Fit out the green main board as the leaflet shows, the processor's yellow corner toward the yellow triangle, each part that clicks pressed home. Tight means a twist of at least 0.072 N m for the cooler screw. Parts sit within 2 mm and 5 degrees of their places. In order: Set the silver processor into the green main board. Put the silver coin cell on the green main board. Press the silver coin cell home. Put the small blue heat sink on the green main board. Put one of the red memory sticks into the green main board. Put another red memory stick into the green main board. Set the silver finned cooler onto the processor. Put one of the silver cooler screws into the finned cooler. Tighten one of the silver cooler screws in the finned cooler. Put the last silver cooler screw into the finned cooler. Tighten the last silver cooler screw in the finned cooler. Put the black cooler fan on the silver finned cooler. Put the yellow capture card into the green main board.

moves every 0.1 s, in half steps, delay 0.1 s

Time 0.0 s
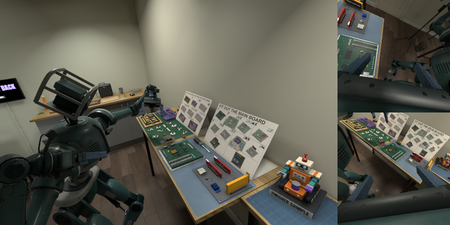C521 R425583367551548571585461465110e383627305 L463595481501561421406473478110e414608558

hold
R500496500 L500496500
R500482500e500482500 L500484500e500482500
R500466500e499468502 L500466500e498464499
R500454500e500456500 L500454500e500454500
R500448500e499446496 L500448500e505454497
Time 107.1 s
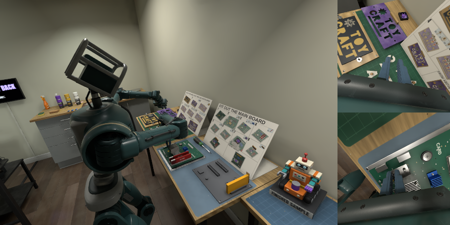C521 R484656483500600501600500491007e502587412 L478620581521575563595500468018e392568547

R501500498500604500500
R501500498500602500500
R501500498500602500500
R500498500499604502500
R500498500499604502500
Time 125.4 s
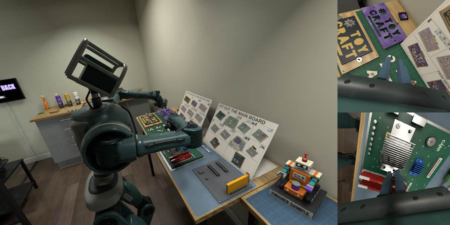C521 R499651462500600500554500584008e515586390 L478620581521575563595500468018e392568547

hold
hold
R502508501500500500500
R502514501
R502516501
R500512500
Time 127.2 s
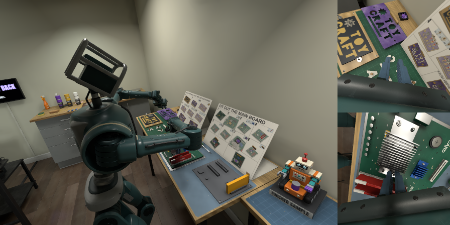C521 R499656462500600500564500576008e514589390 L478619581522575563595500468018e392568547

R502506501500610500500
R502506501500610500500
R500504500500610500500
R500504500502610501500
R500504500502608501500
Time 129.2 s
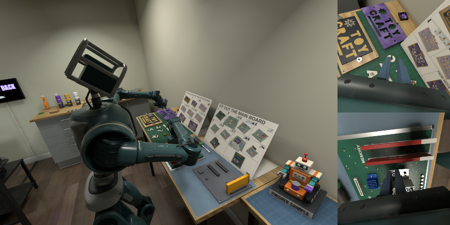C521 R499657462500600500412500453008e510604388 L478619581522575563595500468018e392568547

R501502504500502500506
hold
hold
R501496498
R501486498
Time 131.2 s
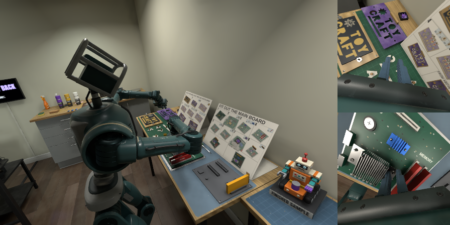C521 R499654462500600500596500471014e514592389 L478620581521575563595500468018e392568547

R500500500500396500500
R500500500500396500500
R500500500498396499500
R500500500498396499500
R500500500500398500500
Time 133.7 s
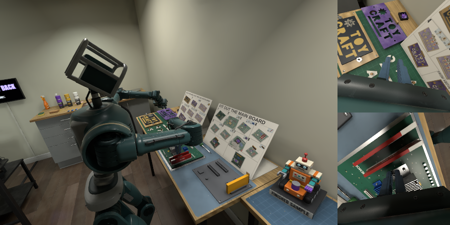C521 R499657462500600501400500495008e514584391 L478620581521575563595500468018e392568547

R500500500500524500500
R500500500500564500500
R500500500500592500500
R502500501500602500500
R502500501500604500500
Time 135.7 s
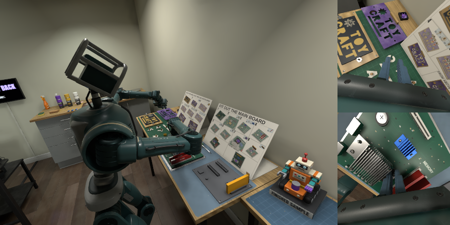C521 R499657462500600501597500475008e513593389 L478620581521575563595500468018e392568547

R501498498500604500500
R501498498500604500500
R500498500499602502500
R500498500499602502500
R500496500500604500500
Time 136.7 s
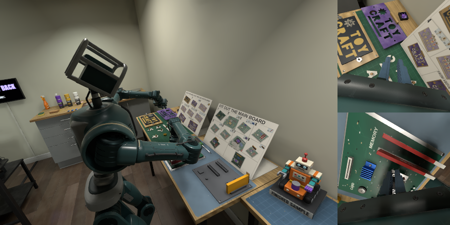C521 R499657462500600500434500425008e510603388 L478620581521575563595500468018e392568547

R499496502502580501500
R501496504500540500500
hold
hold
R501496504502498501510
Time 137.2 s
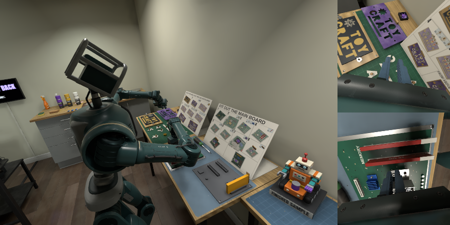C521 R499657462500600499411500455008e509605388 L478620581521575563595500468018e392568547

R501496504502498499506
hold
hold
R501500498
R501492498
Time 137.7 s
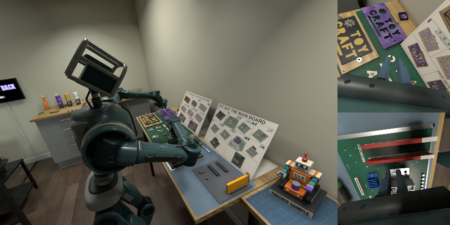C521 R499657462501600500411501454014e509605388 L478620581521575563595500468018e392568547

R500484500500492500500
R500488500500456500500
R500496500500418500500
R500502500500402500500
R500502500498398499500
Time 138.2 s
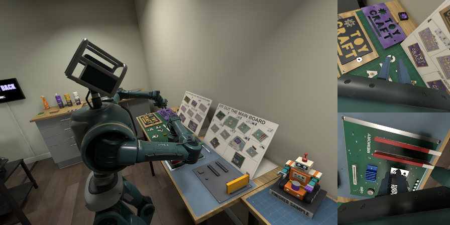C521 R500654462500600501445501416014e511601388 L478620581521575563595500468018e392568547

R501500498498396499500
R500498500500396500500
R498500499500396500500
R498500499500398500500
R500502500500398500500
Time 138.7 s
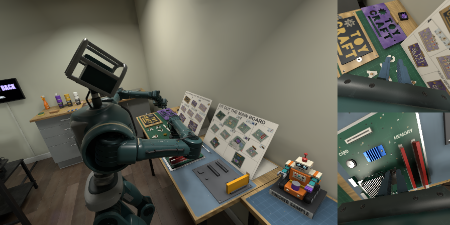C521 R499654462500600500530500404014e512597388 L478620581521575563595500468018e392568547

R500500500500396500500
R501500498498396499500
R500500500501396498500
R500500500500398500500
R500500500500398500500
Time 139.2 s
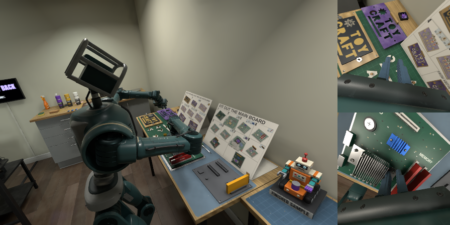C521 R499654462500600500596500471014e513593389 L478620581521575563595500468018e392568547

R500500500500396500500
R500500500500396500500
R500500500500398500500
R500500500500398500500
R500500500500396500500
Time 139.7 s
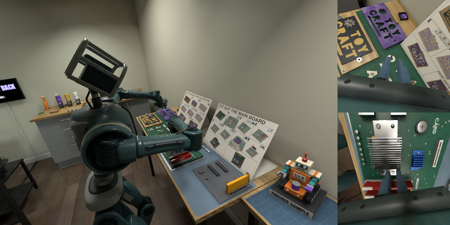C521 R499654462500600500578500562014e514589389 L478620581521575563595500468018e392568547

R500500500500396500500
R500500500498396499500
R501500498498398499500
R500500500500398500500
R500500500500396500500
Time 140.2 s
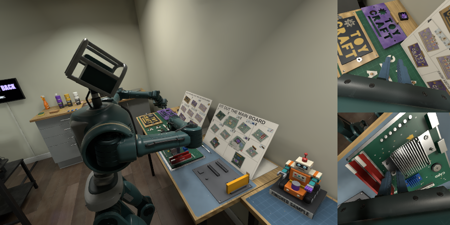C521 R499654462500600500492500600014e514586390 L478620581521575563595500468018e392568547

R500500500500396500500
R500500500500396500500
R500500500500398500500
R500500500500398500500
R500500500500396500500
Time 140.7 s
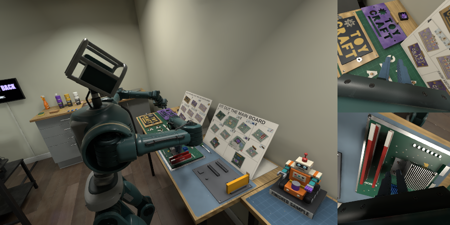C521 R499654462500600501413500549014e515584390 L478620581521575563595500468018e392568547

R500502500500404500500
R500508500500440500500
R500514500
R500512500
R500504500500500500500
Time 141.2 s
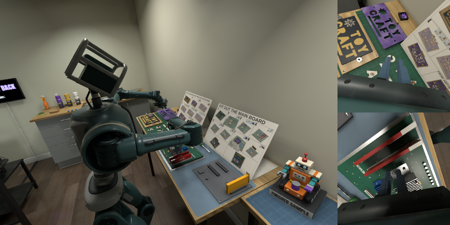C521 R499656462500600501400500495014e514584391 L478620581521575563595500468018e392568547

hold
hold
R500500500500500500486
hold
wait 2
R502500501500524500500
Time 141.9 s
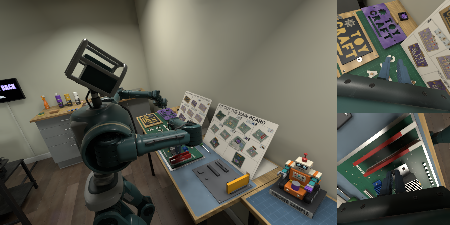C521 R499656462500600501400500495008e514584391 L478620581521575563595500468018e392568547

R502500501500564500500
R502500501500594500500
R502500501500604500500
R502500501500604500500
R502500501500604500500
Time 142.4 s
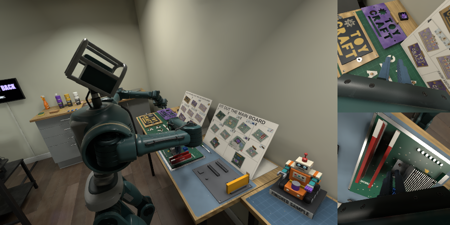C521 R499657462500600501421500561008e514586390 L478620581521575563595500468018e392568547

R502500501500604500500
R502500501500604500500
R502500501500604500500
R502500499500602500500
R502500499500602500500
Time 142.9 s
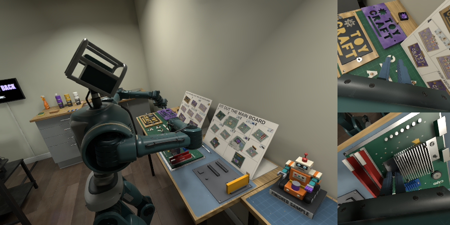C521 R499657462500600500497500600008e514588390 L478620581521575563595500468018e392568547

R502500499500604500500
R502500499500604500500
R502498499500604500500
R502498499498604499500
R502498499498604499500e496518499
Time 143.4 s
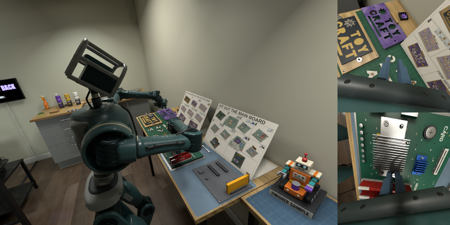C521 R499657462500600501581500559008e514591389 L478620581521575563595500468018e392568547

R502498499500602500500
R502498499500602500500
R502498499500604500500
R502498501500604500500
R502498501500604500500
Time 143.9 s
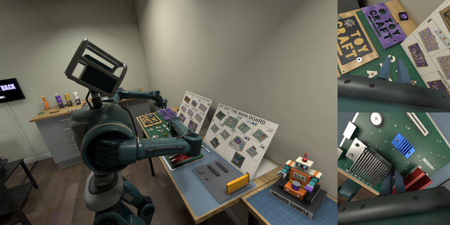C521 R499657462500600500594501466008e513595389 L478620581521575563595500468018e391568547

R502498501500604500500
R502498501500602500500
R502498501500602500500
R502496501500604500500
R502496501500604500500
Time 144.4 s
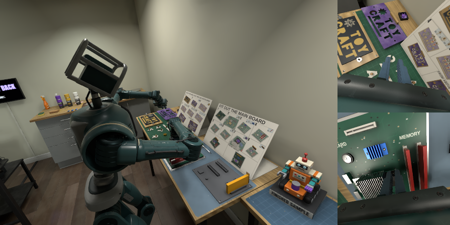C521 R499657462499600500515500401008e511601388 L478620581521575563595500468018e391568547

R501496502500604500500
R501496502500602500500
R501496502500602500500
R501496502501604498500
R501496502502580499500
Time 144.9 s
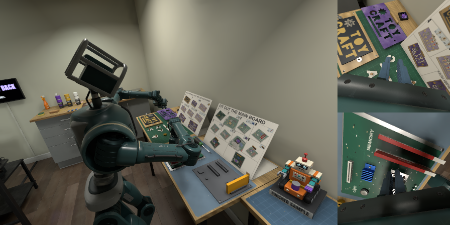C521 R499657462499600500434499425008e509605388 L478620581521575563595500468018e392568547

R501496502502538501500
hold
hold
R501496502501500498510
R501496502501500498506
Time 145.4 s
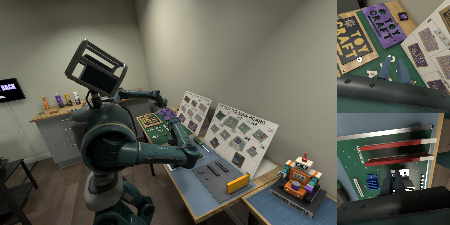C521 R499657462499600500411499454008e508607388 L478620581521575563595500468018e391568547

R501496502
hold
R499498502
R500492500
R500486500500492500500
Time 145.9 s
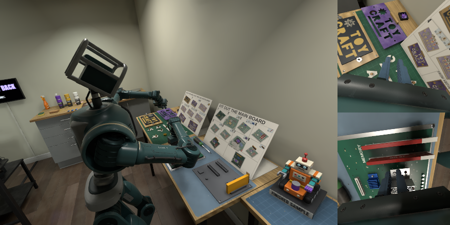C521 R500656462500600500411500454014e508607388 L478620581521575563595500468018e392568547

R500488500500456500500
R498496499500418500500
R498500499500400500500
R500500500500396500500
R502500499500396500500
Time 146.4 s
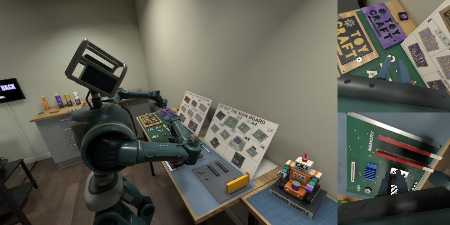C521 R499654462500600500454500411014e511602388 L478620581521575563595500468018e392568547

R501502498498398499500
R500500500499398498500
R498500501500396500500
R498500499500396500500
R501500498500398500500
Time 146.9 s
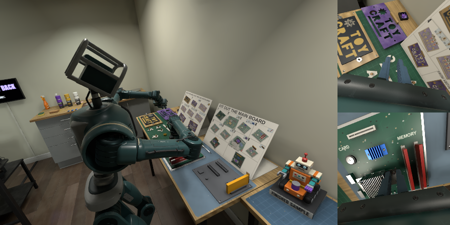C521 R499654462500600500539500408014e512597389 L478620581521575563595500468018e392568547

R502500501500398500500
R500500500500396500500
R500500500500396500500
R501500498500398500500
R500500500500398500500
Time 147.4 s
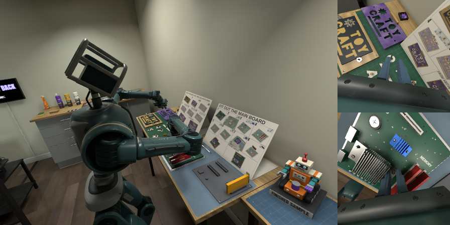C521 R500654462500600500598500480014e513593389 L478620581521575563595500468018e392568547

R500500500500396500500
R498500499498396499500
R500500500500396500500
R500500500500396500500
R500500500500398500500
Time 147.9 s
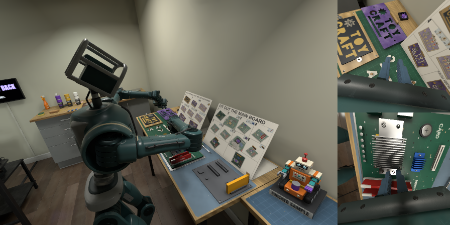C521 R499654462500600500571500570014e514589390 L478620581521575563595500468018e392568547

R500500500500398500500
R500500500500396500500
R500500500500396500500
R500500500500398500500
R500500500500398500500
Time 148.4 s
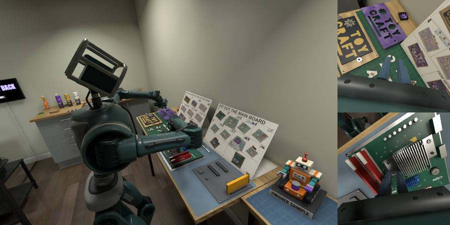C521 R499654462500600501482499598014e514586390 L478620581521575563595500468018e392568547

R500500500500396500500
R500500500498396499500
R500500500498398499500
R500500500500398500500
R500502500500404500500
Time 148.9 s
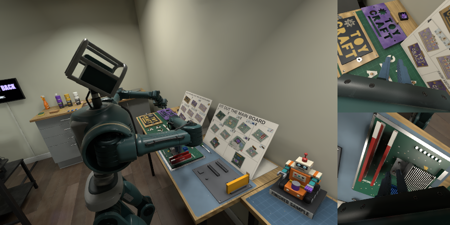C521 R499654462500600500409500541014e514584391 L478620581521575563595500468018e391568547

R500508500500440500500
R500514500500478500500
R500512500
hold
hold
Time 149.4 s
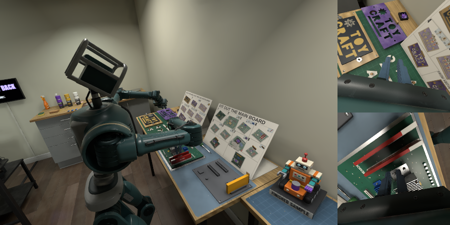C521 R500657462500600500400500495014e514585391 L478620581521575563595500468018e392568547

hold
R500500500500500500486
hold
hold
hold
R502500501500524500500
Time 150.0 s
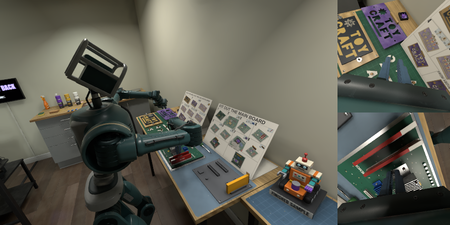C521 R499657462500600500400500495008e514585391 L478620581521575563595500468018e391568547

R502500501500566500500
R502500501501594498500
R502500501501602498500
R502500501502604501500
R502500501502604501500
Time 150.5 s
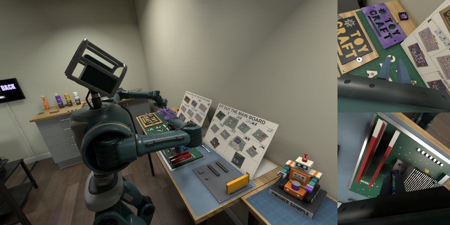C521 R499657462500600500415500553008e514586391 L478620581521575563595500468018e391568547

R502500501500602500500
R502500501500602500500
R502500501500604500500
R502500499500604500500
R502498499501604498500
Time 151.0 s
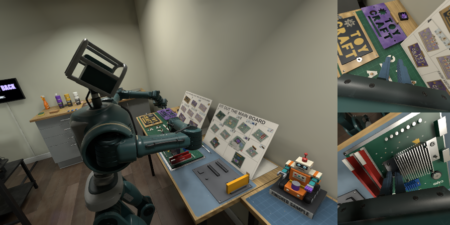C521 R499657462500600500496500600008e514588390 L478620581521575563595500468018e391568547

R502498499501604498500e497518495
R502498501500604500500
R502498501500602500500
R502498501500602500500
R502498499500604500500
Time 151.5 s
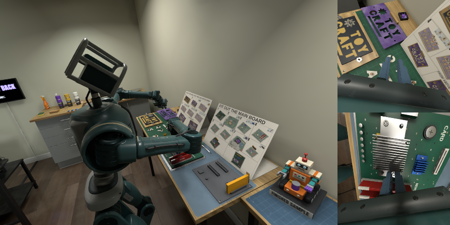C521 R499657462500600500586500551008e513593389 L478620581521575563595500468018e392568547

R502498499500604500500
R502498501500604500500
R502498501501604498500
R502498501501602498500
R502498501500602500500
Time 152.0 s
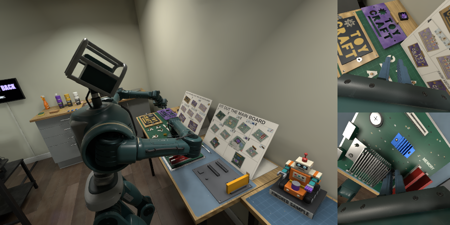C521 R499657462500600500594500466008e512596389 L478620581521575563595500468018e392568547

R502498501502604501500
R502496501502604501500
R502496501500604500500
R502496501500604500500
R501496502500602500500
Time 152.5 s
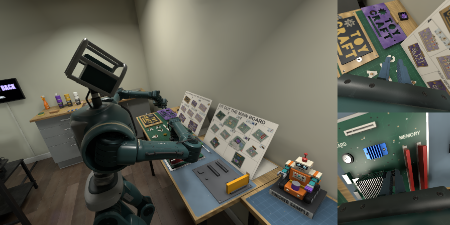C521 R499657462500600500524500403008e511601388 L478620581521575563595500468018e392568547

R501496502500602500500
R501496502501604498500
R501496502502604499500
R501496502502602501500
R501496502502580501500
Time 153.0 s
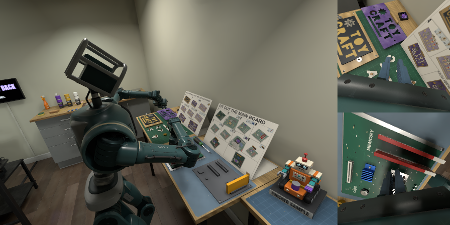C521 R499657462500600500434500425008e508607388 L478620581521575563595500468018e392568547

R503496503502540501500
hold
R503496503501500498500
hold
hold
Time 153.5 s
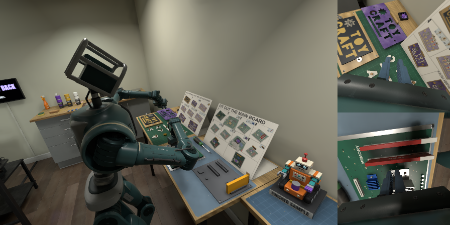C521 R499657462500600500411499454008e507609388 L478620581521575563595500468018e392568547

R503496503502498499510
R503496503502498499506
hold
R498498501
R498494501
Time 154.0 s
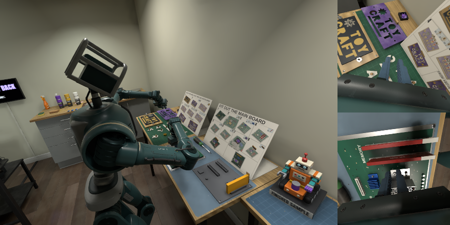C521 R500657462500600501411500454014e507609388 L478620581521575563595500468018e392568547

R498486499
R500486500500476500500
R500494500498436499500
R500500500498408499500
R500500500500398500500
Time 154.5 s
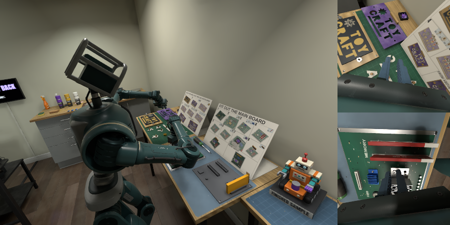C521 R499654462500600500424500435014e508606388 L478620581521575563595500468018e392568547

R500500500500396500500
R501500498498396499500
R501500498498396499500
R498500499500398500500
R500500500500398500500
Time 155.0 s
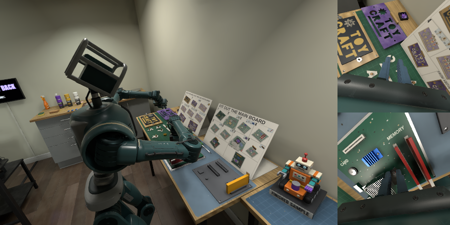C521 R500654462500600500511500401014e511600388 L478620581521575563595500468018e392568547

R500502500500396500500
R500500500500396500500
R498500499500398500500
R500500500500398500500
R500500500500396500500
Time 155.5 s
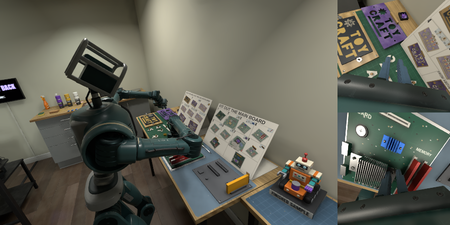C521 R499654462500600500592500461014e513594389 L478620581521575563595500468018e392568547

R500500500500396500500
R500500500500396500500
R500500500500396500500
R500500500500398500500
R498500499500398500500
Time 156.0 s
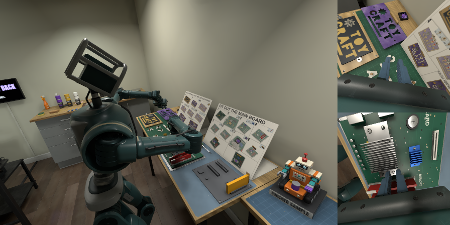C521 R500654462500600500588500547014e514591389 L478620581521575563595500468018e392568547

R500500500500396500500
R502500501500396500500
R500500500500398500500
R500500500500398500500
R501500498500396500500
